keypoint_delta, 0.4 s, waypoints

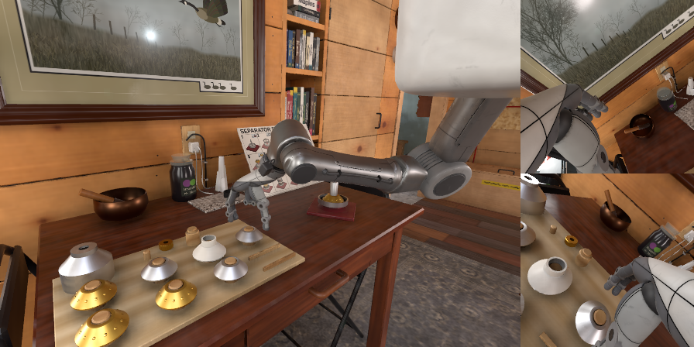R -31 278 595, 1 100 -1, -80 1 60, 85, tips 10 0 134, 26 101 135, 7 102 136, -11 44 71. L -289 -251 564, 0 100 0, 62 0 -79, 104, tips 9 10 133, 25 -112 135, 7 -113 135, -11 -113 131. Camera 351, 0 25 97, 100 0 0

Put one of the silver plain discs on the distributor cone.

R501502501497499504504499498t500501500i500498500m500499500r500500500 L500500500500500500500500500
